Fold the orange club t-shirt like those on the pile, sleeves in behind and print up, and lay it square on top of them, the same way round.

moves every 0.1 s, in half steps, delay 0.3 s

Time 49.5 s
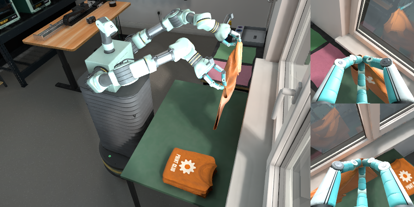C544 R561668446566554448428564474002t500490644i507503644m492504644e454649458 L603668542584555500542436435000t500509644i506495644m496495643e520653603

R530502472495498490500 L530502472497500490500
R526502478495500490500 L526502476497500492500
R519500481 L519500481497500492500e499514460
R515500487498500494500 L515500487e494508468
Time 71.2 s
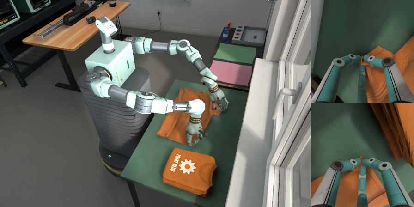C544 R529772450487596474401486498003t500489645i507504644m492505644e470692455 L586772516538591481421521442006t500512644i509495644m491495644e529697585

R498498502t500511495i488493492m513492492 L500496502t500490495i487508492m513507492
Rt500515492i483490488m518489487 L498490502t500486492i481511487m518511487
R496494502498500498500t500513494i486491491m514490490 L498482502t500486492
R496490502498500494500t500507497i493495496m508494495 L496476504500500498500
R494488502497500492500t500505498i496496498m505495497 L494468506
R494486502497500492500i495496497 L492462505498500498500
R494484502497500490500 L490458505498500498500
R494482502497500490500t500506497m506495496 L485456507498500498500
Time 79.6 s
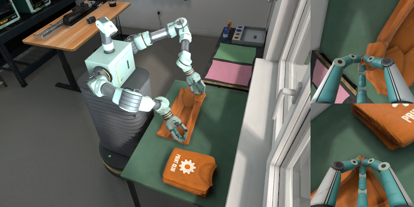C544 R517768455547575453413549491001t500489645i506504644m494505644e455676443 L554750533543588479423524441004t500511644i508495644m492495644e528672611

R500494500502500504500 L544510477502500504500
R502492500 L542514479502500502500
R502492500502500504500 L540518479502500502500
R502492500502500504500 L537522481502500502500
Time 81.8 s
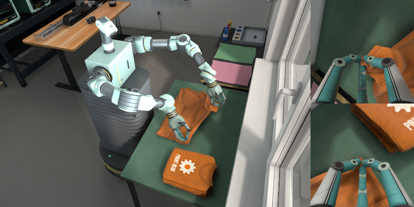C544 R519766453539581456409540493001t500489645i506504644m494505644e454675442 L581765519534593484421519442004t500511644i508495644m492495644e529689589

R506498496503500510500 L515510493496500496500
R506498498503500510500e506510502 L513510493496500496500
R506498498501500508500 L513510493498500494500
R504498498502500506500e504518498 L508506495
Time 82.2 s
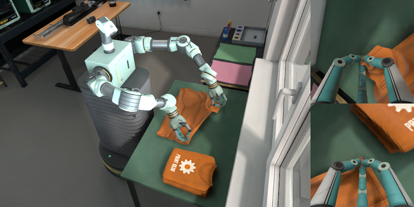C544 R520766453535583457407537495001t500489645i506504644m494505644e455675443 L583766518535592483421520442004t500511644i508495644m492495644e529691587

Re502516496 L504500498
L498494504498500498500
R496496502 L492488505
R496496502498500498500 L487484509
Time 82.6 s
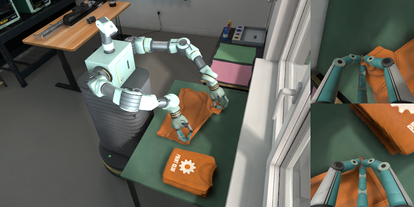C544 R521766453531586458405532495001t500489645i506504644m494505644e456676443 L586769516538591482422521442004t500511644i508495644m492495644e529694585

R496494504 L485480509
R496494502498500496500 L481478511500500498500
R496494502498500496500 L479476511
R494494502498500496500 L477474512498500498500
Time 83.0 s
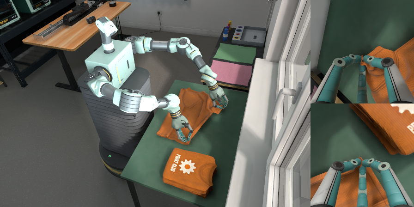C544 R521766452531586458405531495001t500489645i506504644m494505644e455677442 L585767516539590482422522441004t500511644i508495644m492495644e529693586

R494494504498500496500 L475468512
R494494504498500494500 L473468514498500498500
R494496504498500494500 L473466516
R494496504498500494500 L471468516500500498500
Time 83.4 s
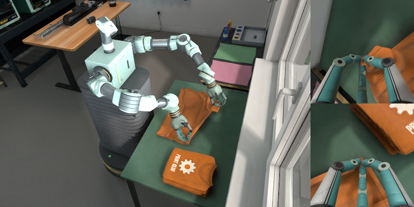C544 R521766453532585458406533495001t500489645i506504644m494505644e455676442 L582764518540590481422522441004t500511644i508495644m492495644e530689590

R494496504498500494500 L469466516500500498500
R494494504498500494500 L469468516500500498500
R494494504 L467470514498500498500
R494496504498498496500 L467472516498500498500
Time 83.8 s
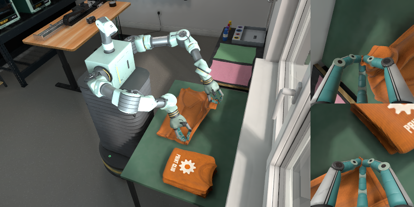C544 R520765453535583457407537495001t500489645i506504644m494505644e454676442 L577758520541589481422523441004t500511644i508495644m492495644e530683595

R494498504496498496500 L465474516
R494498502496500494500 L465478516500500498500
R496498502498500494500 L465480516
R494498502 L463484517498500498500
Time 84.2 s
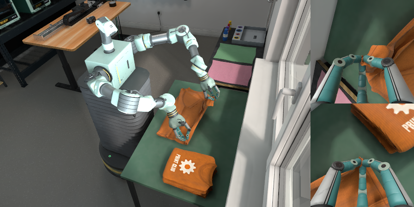C544 R519765453538582456408539494001t500489645i506504644m494505644e453676441 L572753523542588480423523441004t500511644i508495644m492495644e529678599

R494498504498500496500 L461486517498500498500
R494498504498500496500 L461488519
R496500504498500496500 L459492519500500498500
R496500502498500496500 L459496519
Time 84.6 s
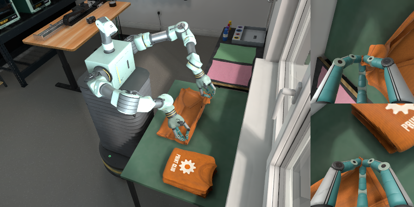C544 R519765453541580455410542493001t500489645i506504644m494505644e453677440 L565750526543588479423524441004t500511644i508495644m492495644e529674604

R494500502498500496500 L457498519498500498500
R494500504498500496500 L457500519498500498500
R494502504498500496500 L457504519e497492508
R496502504498498496500 L459506517500500498500
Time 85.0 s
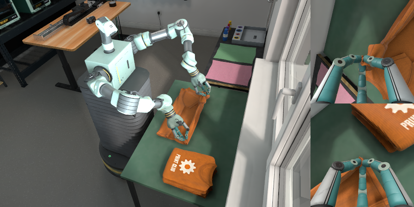C544 R518765454543578454411545493001t500489645i506504644m494505644e453677440 L558749529545587479423525441004t500511644i508495644m492495644e528671608

R496502502498498496500 L461510517
R496502502 L461512517498500498500
R494502502498500496500 L465518518498500498500
R494502504498500496500 L469522516498500498500
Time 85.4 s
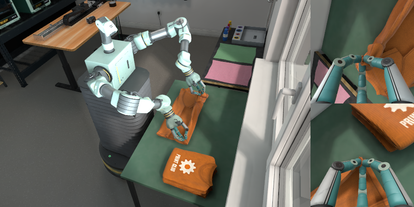C544 R517766454545577454412547492001t500489645i506504644m494505644e453678440 L551750532545586478424525441004t500511644i508495644m492495644e528670609

R494502504498500496500 L475526514498500496500
R496502502 L481526513498500496500
R496502502500500496500 L485526511498500496500
R496502502 L487524509498500496500
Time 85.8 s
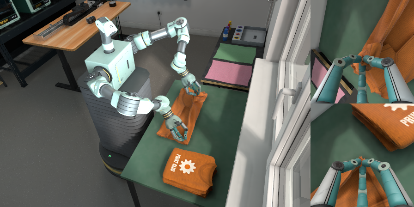C544 R517767454547575453413549491001t500489645i506504644m494505644e453679440 L545753535547585477424526440004t500511644i508495644m492495644e528672610

R496502502498500498500 L489522507498500496500
R496500502498500498500 L492518505
L494514506498500498500
R498498502 L496510506
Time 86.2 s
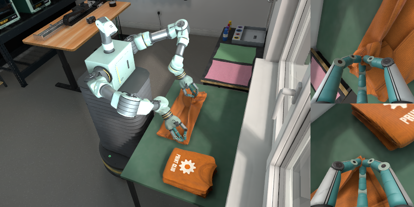C544 R517767455548574453414550491001t500489645i506504644m494505644e453680440 L543758536549584477425527440004t500511644i508495644m492495644e529674610

hold
L498502502
hold
hold
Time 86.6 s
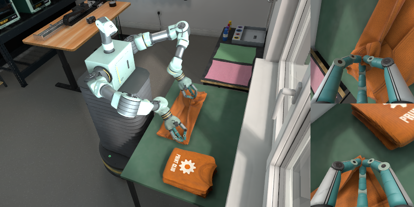C544 R516768455549573453414551491001t500489645i506504644m494505644e453680440 L542761537550583476425528440004t500511644i508495644m492495644e530677610

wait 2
R496498502 L496500502
R496500502498500498500e506500504 L494504504500500498500
R494502504e513492513 L492508503
R494502504498500496500e519480521 L492510505
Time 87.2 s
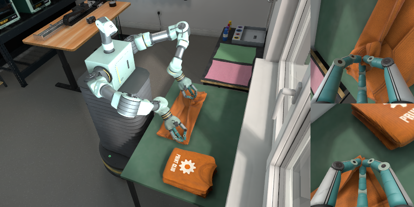C544 R516768455549573453415551491001t500489645i506504644m494505644e453680440 L542762537550583476425528440004t500511644i508495644m492495644e530677610

R492502505e524466532 L492512505498500498500
R492502505498500496500e527466536 L492512505
R494500504e524474532 L492510505
R496500502e518480525 L492508503
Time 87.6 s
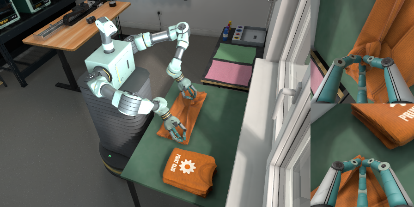C544 R515769455550572452415552490001t500489645i506504644m494505644e456677443 L541763538551583476425528440004t500511644i508495644m492495644e530679609

R496500502e511492515
Re507494511
hold
hold
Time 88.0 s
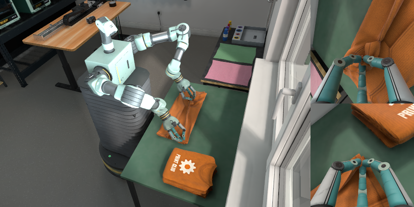C544 R515769456551571452416554490001t500489645i506504644m494505644e459673447 L540765538551582475425528440004t500511644i508495644m492495644e530680609

hold
R498496500t500504498i497497498m504497498 L498496502t500489494i485509489m515509490
R496494502t500495500i506503501m494502501 L496496502t500501499i497501497m502501497
R496490502t500484501i517509502m484508502 L494492504t500514502i513493502m488493502
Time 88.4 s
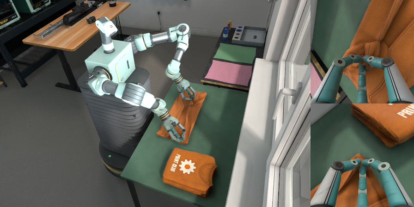C544 R515769456551571452416554490001t500489645i506504644m494505644e459672448 L539766538551582475425528440004t500511644i508495644m492495644e530681609

R496488502t500482502i520511503m481510503 L492490503t500519503i518490503m482490503
R496486502t500486501e493500491 L492488503t500517503i518489503m482489504
R496486502t500494500e491502489 L492488503t500508501i510494501m490494502
R496484502e489502487 L494486502
R496482500e487504485 L494484502
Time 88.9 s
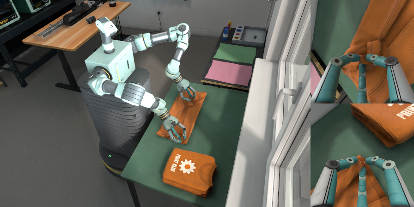C544 R514768456551571452416554490029t500476646i519511646m482511646e459671448 L539765539551582475425529440025t500523646i517490645m483490645e530680609

R496478502e487502487 L494482502
R496478502e487502487 L494482504
R496478500502500502500e485502487 L494482504500498502500i499500500
R498476500504500506500e481498485 L494478502502496504500
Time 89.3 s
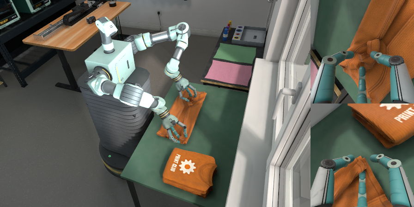C544 R514766456551571452416553490044t500470646i526515647m474515647e457671446 L538763539551582475425528440046t500531647i527484646m473485647e530678609

R498470500505500512500e475496480 L492472501503494508500
R498462500507500517500e473492480 L492464501505492510500
R496454502511500521500 L494458504505488514500
R496450506512500523500 L496452506505486516500
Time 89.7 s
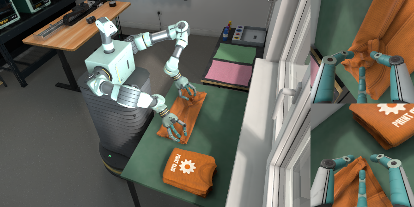C544 R513762456550572452415552490044t500470646i526515647m474515647e454670444 L537760539551583476426528439046t500531647i526484646m473484647e529676610

R493448512512500523500 L497452510505486516500
R493448516510500523500e486474503 L501452514505488516500
R491448517510500523500e490484501 L505454518505488516500
R489448519510500523500e492484503 L509454521507488517500
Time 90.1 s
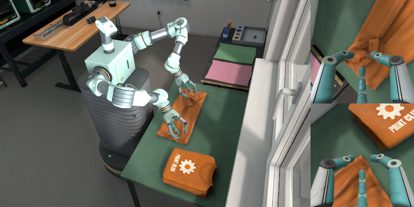C544 R513754456539582458409541494044t500470646i526515647m474515647e448665441 L536753540544588482428523434045t500531647i526484646m473484647e527669611

R488448521511500521500 L512452523507486517500
R486450523511500521500 L514454525505486516500
R488454525509500521500 L512458525505488514500
R488460523509500519500 L512462523503490514500
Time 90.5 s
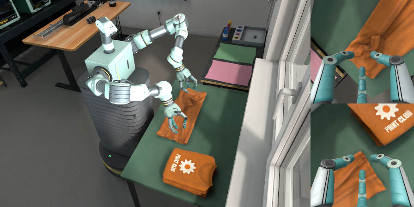C544 R511747459529588463404529496044t500470646i526515647m474515647e446662441 L536746543537592488431519430045t500531647i526484646m473484647e526665614

R491468519507500515500 L509470519503492510500
R491476513505500510500 L507478515503494508500
L503488508
hold
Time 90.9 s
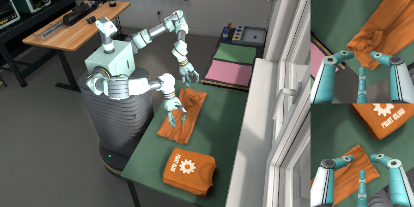C544 R509739463517593468402517497044t500470646i526515647m474515647e446657444 L539739547529596493435515426045t500531647i526484646m473484647e524662619

L498496502
R498498502
hold
L498498500t500504500i504498500m496498500
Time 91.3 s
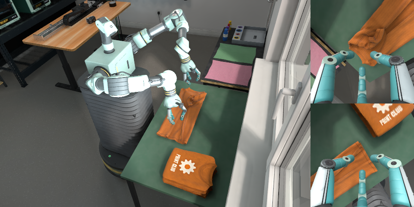C544 R508736465513595470401513497044t500470646i526515647m474515647e446655445 L540736549525597495436513424045t500531647i526484646m473484647e523661620

L500500498500500502500t500512500i511494500m489494500
L500504494502502506500t500516500i515492500m486492500
L503508488503504512500
L503512484505508518500
L504516478506510523500
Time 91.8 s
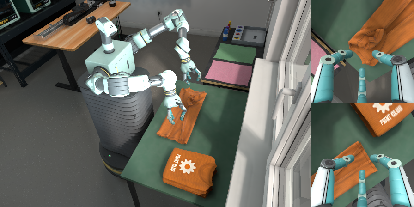C544 R508736465513595470401513497044t500470646i526515647m474515647e446655445 L540736549525597496436513424060t500539647i532481647m467481647e523661620

L504518476508510527500t500501500
L504520476510510529500
L504522476510510529500
L504524478508512529500
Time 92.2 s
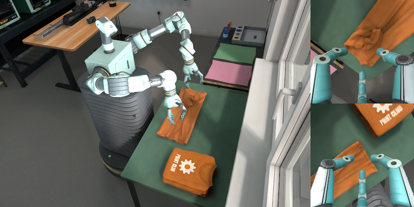C544 R508736465513595470401513497044t500470646i526515647m474515647e446655445 L541739545511599499431507428079t500547647i541476646m459476647e525664614

L504526478508512529500
L501528482508512529500
L501532482508510529500
L499534486508510529500
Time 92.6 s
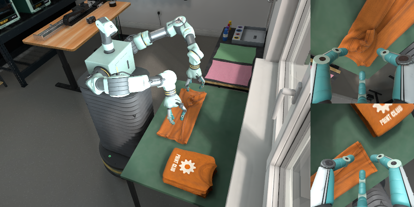C544 R508736465513595470401513497044t500470646i526515647m474515647e446655445 L541743541495600504426499433079t500548647i541476646m459476647e527667607

L497536488508510527500
L495540492506508523500
L492542493505506514500
L492544497
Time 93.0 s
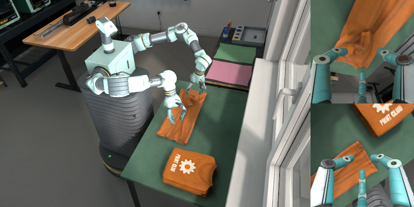C544 R508736465513595470401513497044t500470646i526515647m474515647e446655445 L541750538475596511423487438079t500548647i541476646m459476647e528676595

L490546499502502502500
L490542501
L490538501
L492528501
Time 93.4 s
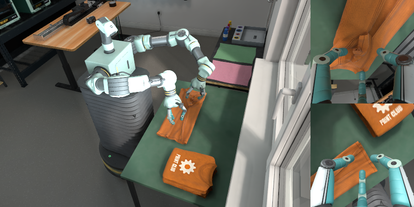C544 R508736465513595470401513497044t500470646i526515647m474515647e446655445 L540759537469594514422483440079t500548647i541476646m459476647e529682590

L494522504
hold
hold
hold
